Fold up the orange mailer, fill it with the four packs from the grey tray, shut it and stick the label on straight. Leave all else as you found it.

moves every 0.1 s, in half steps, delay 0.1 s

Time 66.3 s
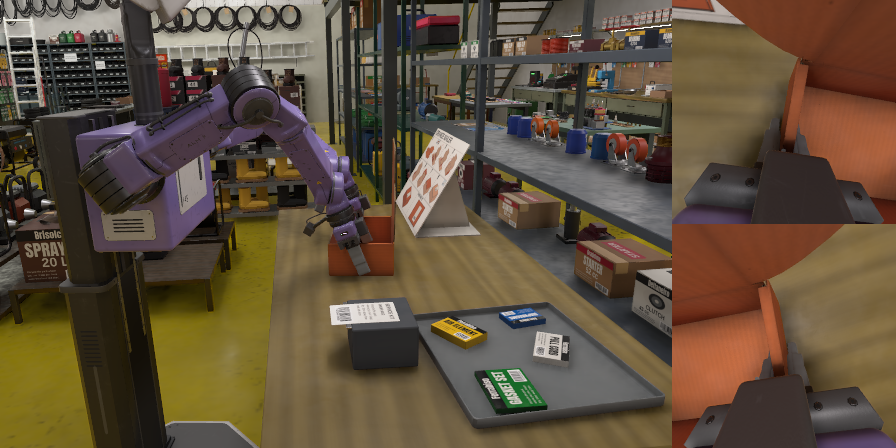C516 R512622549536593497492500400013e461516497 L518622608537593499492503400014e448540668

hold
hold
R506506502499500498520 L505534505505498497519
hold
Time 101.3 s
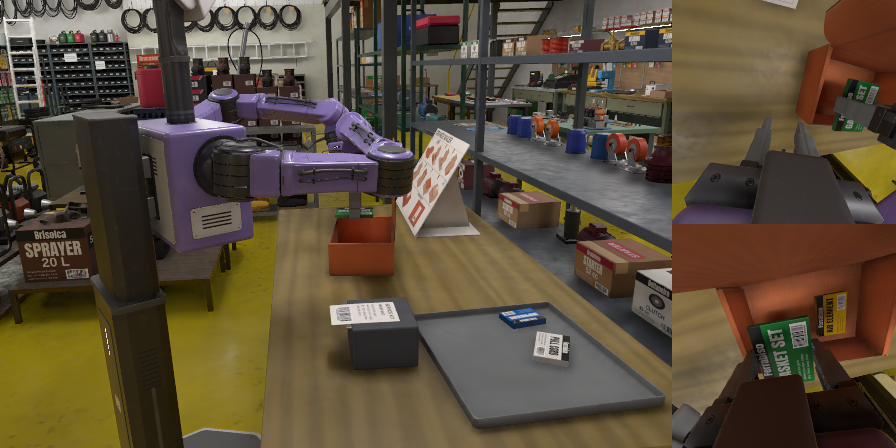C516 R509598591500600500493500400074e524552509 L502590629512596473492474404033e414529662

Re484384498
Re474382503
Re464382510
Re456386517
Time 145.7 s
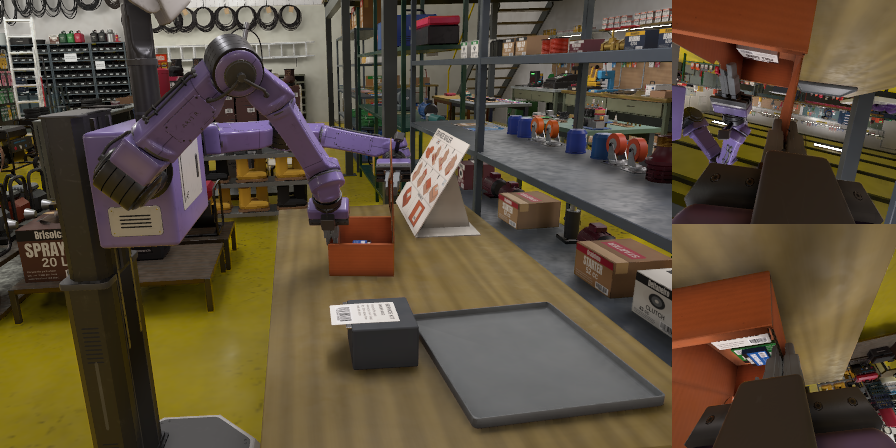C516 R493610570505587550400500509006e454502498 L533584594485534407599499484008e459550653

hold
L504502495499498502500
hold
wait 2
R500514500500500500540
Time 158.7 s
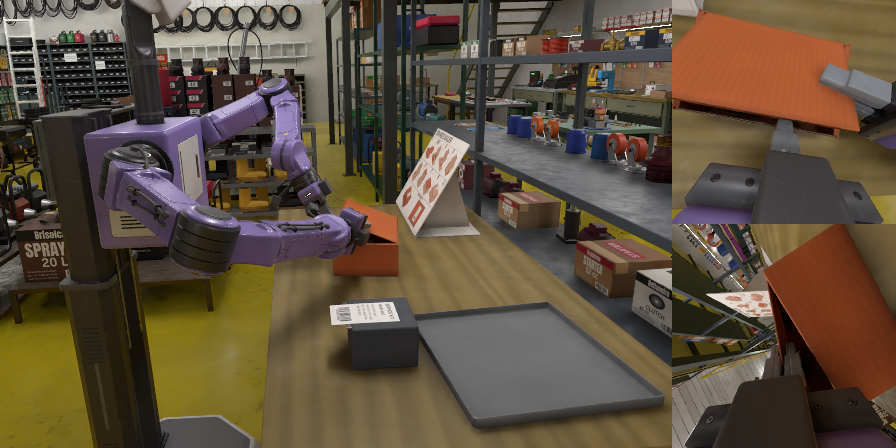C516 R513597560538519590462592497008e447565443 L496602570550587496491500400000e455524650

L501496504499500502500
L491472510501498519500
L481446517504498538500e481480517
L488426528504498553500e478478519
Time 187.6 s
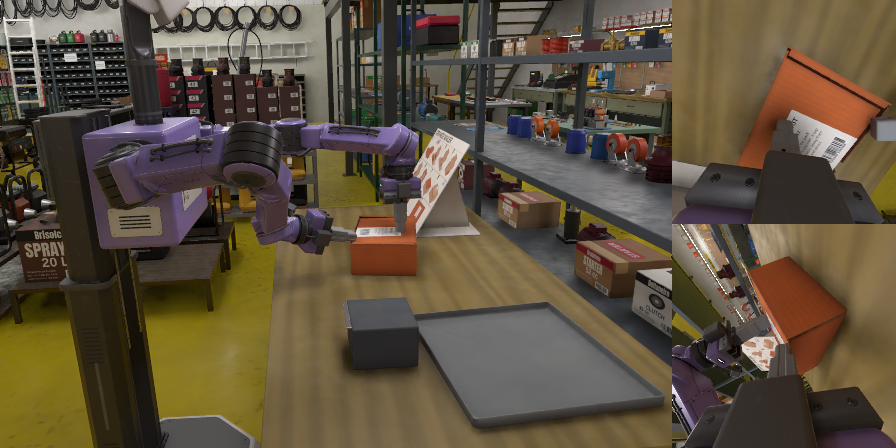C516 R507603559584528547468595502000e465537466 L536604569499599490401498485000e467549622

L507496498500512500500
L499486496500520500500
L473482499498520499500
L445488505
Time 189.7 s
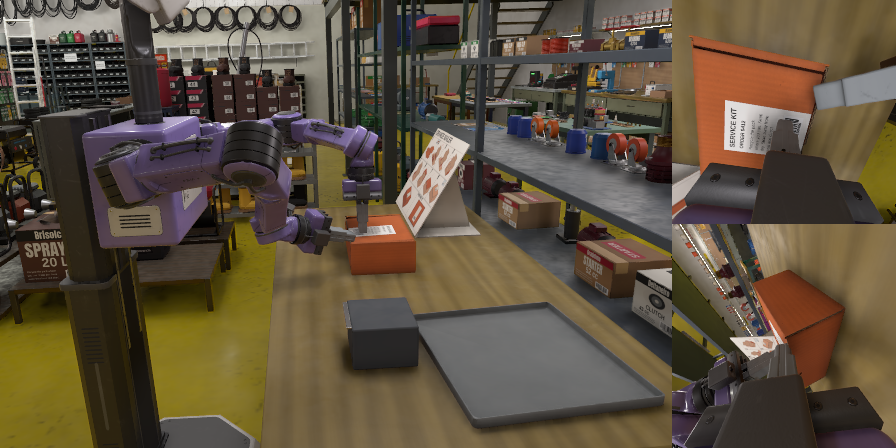C516 R506603559583528547467594501000e464537466 L513605572500599490400500496000e463546645

R504466487 L502468509e496488507
R500454485 L503456511e496482505
R496450486 L501454513e496482505
R498454487 L501456511e497482503
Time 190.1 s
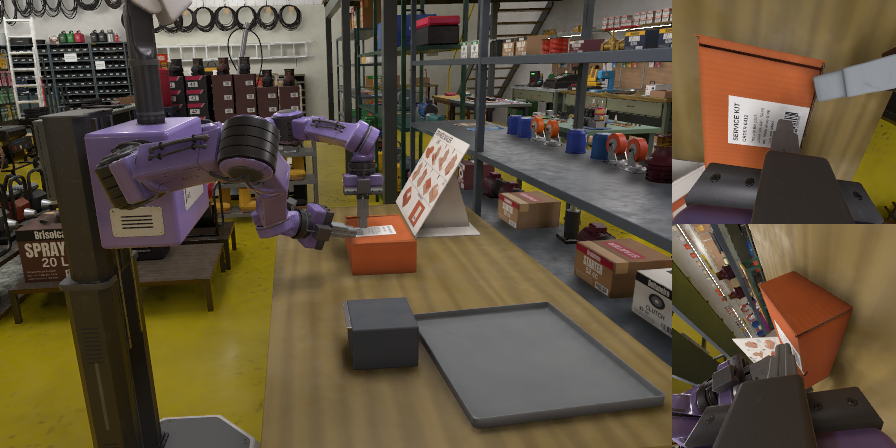C516 R506599557583530547466594501000e462533463 L513601573499599489400498496000e462544646

R498470491 L502470507
hold
L499498502
R500498500
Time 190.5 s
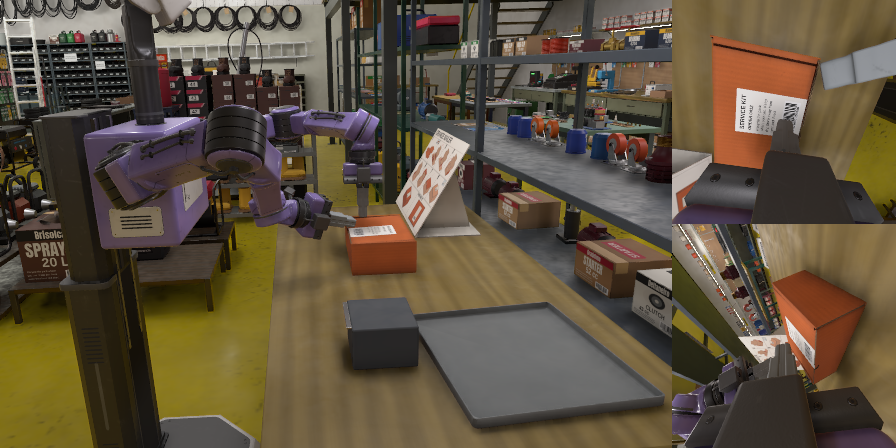C516 R506593555583530547466594501000e459530460 L513595574499599489400498496000e462542646

hold
hold
hold
R501496482500500500540 L503486534498492501540
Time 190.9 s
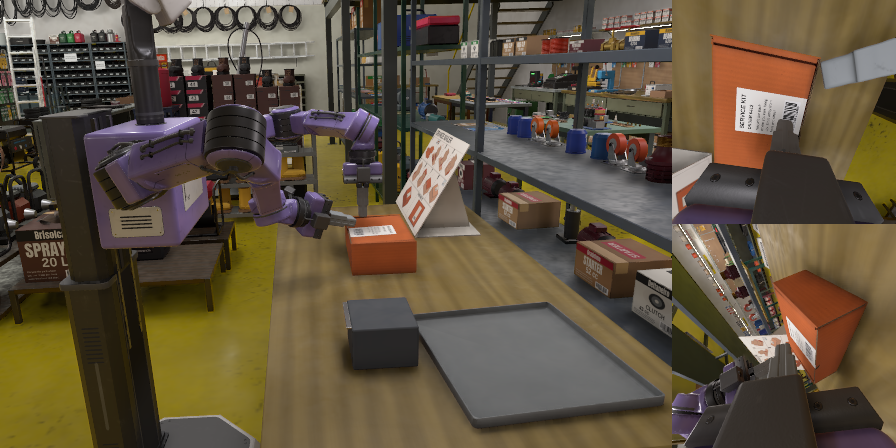C516 R506592555583530547466594501000e459530459 L513595575499599489400498496000e462542647

R505490462500500500540 L506472568495486503540
R507486448500500500540 L508462596493480504540e464490569
R505484445500500500532 L506460604490478506520e462492568
R505486445 L505462605490474506500e458494567
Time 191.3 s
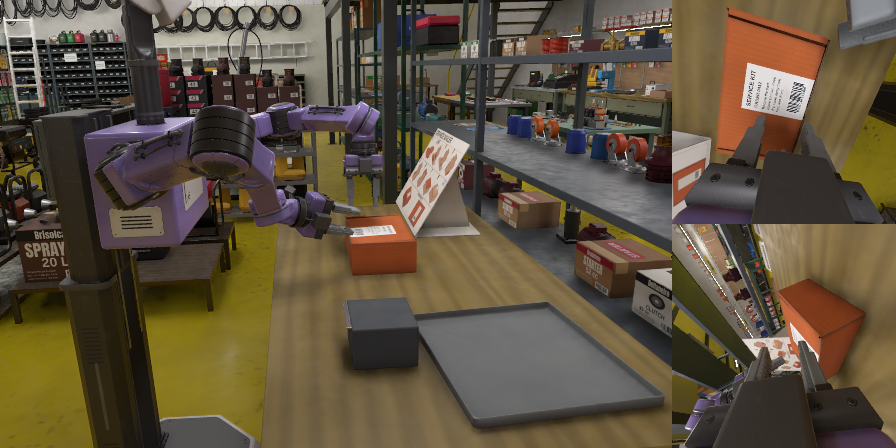C516 R507591549583530547466594501054e455529454 L514590586498599486401496487060e458540653

R508484444 L503462605492472506500e455494564
R508486442 L499464606491470508500
R508484442 L493464604491468510500
R508484444 L491466606489466509500
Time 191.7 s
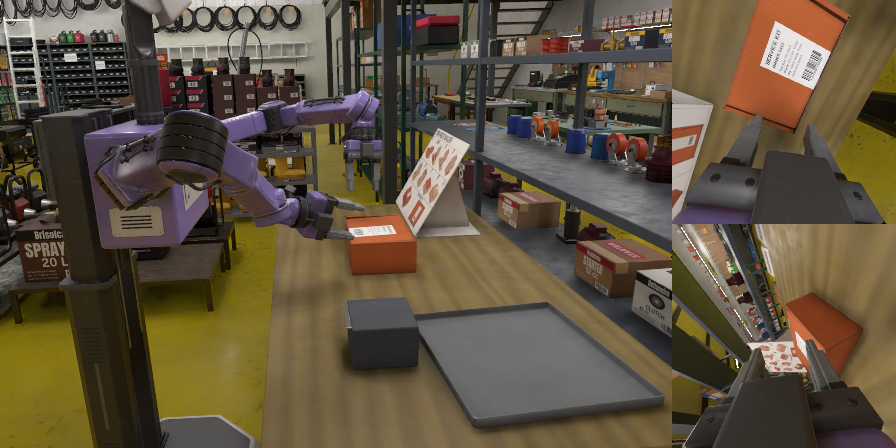C516 R508588540583530547466594501059e446530444 L514584604497598480405492471060e450539665

R507484448 L491468599491468510500
R504490464 L494478571494478507500
R501494482 L498488537
hold
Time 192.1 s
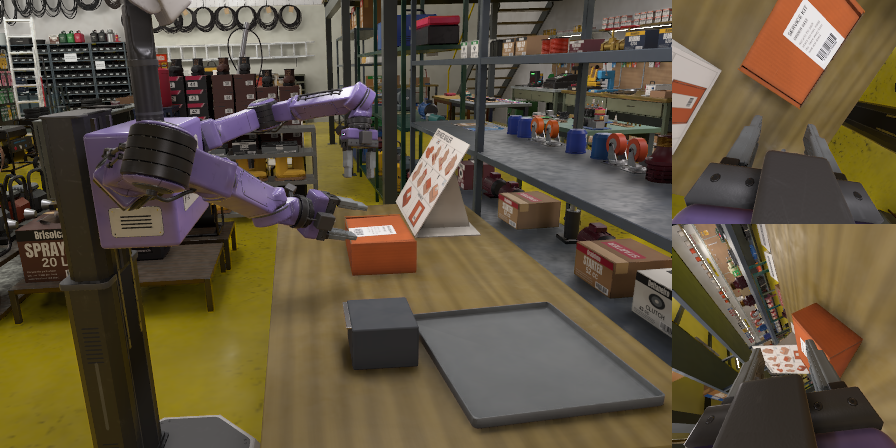C516 R509586532583530547466594501059e436532436 L513579619497597474411485457060e442538673

hold
hold
R500500500
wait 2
L500500500
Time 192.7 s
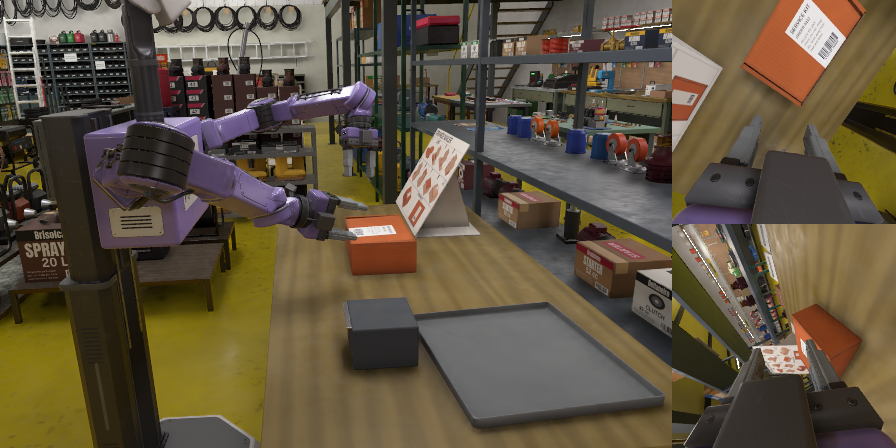C516 R509586531583530547466594501059e435532435 L513579620496597474411485456060e442538673

Le499508502
hold
hold
hold
hold
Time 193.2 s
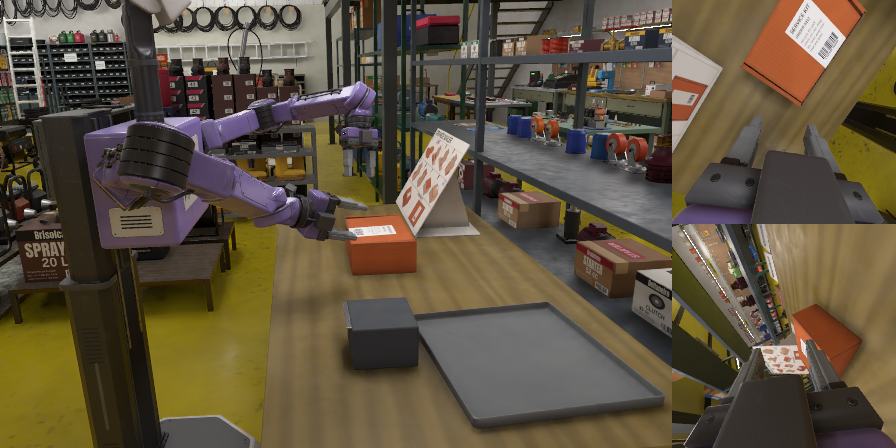C516 R509586531583530547466594501059e435532435 L513579620496597474411485456060e442538673

hold
hold
hold
hold
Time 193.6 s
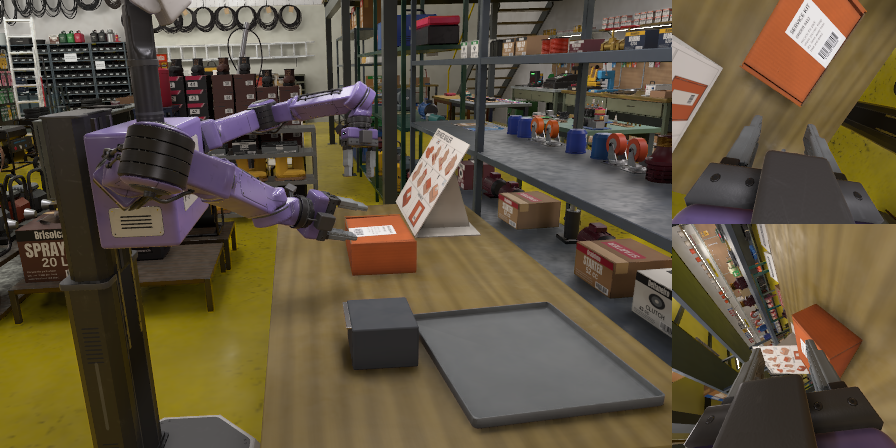C516 R509586531583530547466594501059e435532435 L513579620496597474411485456060e442538673

hold
hold
hold
hold
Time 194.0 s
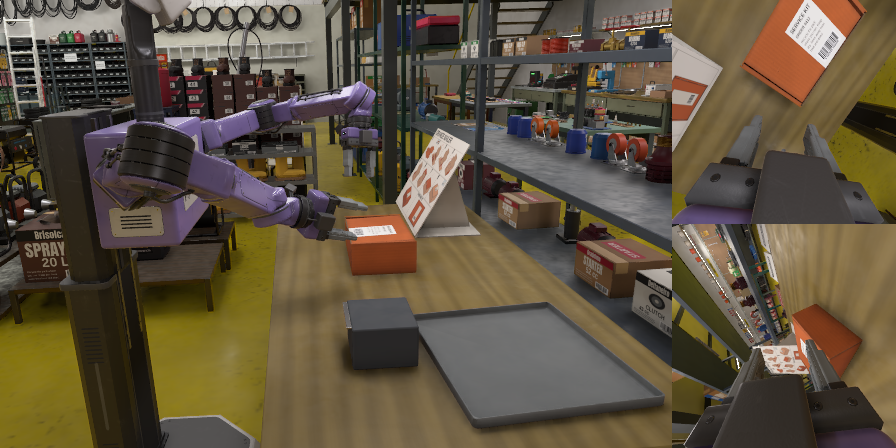C516 R509586531583530547466594501059e435532435 L513579620496597474411485456060e442538673

done
